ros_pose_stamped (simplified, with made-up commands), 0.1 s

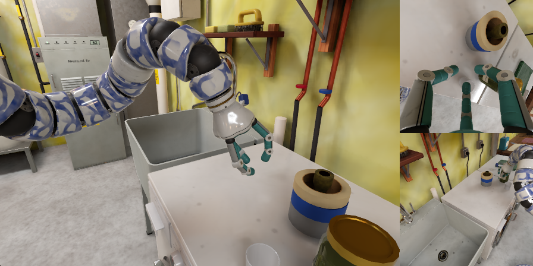R 642 -519 206, 38 -28 -88, -16 -96 23, 36, tips 0 -26 146, 23 13 146, -23 13 146. Camera 289 -797 465, 54 74 -40, 80 -60 -1
pose: {position: {x: 0.6419, y: -0.5186, z: 0.2058}, orientation: {x: 0.968, y: -0.056, z: 0.206, w: 0.130}}
gripper: {position: 0.0364}
thumb: {thumb_x: 0.0000, thumb_y: -0.0258, thumb_z: 0.1464}
index: {index_x: 0.0230, index_y: 0.0130, index_z: 0.1464}
middle: {middle_x: -0.0227, middle_y: 0.0133, middle_z: 0.1463}

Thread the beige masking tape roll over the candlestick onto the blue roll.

pose: {position: {x: 0.6402, y: -0.5169, z: 0.2061}, orientation: {x: 0.969, y: -0.056, z: 0.202, w: 0.131}}
gripper: {position: 0.0366}
thumb: {thumb_x: 0.0000, thumb_y: -0.0260, thumb_z: 0.1464}
index: {index_x: 0.0232, index_y: 0.0130, index_z: 0.1464}
middle: {middle_x: -0.0228, middle_y: 0.0133, middle_z: 0.1462}
